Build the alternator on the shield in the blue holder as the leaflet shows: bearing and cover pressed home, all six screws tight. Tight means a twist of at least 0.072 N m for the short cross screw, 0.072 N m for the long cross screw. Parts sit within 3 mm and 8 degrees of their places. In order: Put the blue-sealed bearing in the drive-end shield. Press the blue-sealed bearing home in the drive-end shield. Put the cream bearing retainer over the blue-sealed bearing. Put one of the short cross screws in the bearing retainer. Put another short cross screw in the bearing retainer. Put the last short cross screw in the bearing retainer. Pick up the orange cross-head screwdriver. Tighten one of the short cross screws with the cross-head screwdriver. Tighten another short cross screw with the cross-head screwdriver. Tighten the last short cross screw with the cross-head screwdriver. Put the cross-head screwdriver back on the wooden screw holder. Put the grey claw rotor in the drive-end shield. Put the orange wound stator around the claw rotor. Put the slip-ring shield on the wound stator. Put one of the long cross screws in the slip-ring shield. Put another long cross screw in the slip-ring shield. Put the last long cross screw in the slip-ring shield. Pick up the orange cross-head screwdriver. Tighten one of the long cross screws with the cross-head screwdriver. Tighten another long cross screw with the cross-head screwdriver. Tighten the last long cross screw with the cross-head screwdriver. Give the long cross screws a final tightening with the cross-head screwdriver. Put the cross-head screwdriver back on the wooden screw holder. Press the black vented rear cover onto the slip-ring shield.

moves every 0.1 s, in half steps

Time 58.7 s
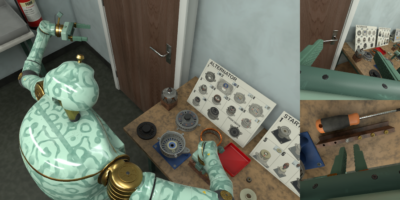C552 R553803373500600500565500424017e550715309 L412717530599514502504488401110e346732461

hold
R502512504
R503524510
R503526510
R502522506
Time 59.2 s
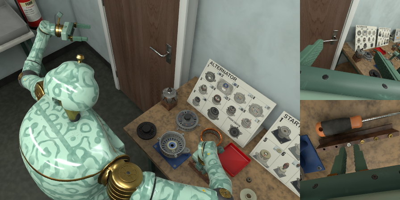C552 R554807374500600500565500424017e550718312 L412717530599514502504488401110e346732461

R500520502
R500516500
R500510498
hold
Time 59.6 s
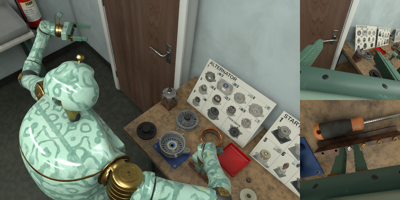C552 R554811375500600500565500424017e549719313 L412717530599514502504488401110e346732461

hold
R500500500
R500498500500500500483
hold
hold
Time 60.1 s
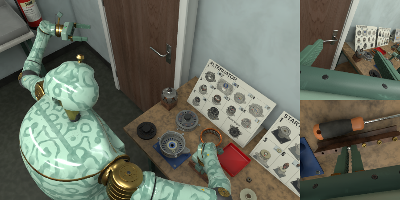C552 R554811375500600500565500424008e549719313 L412717530599514502504488401110e346732461

hold
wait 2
R500494498
R500490498
R500482500
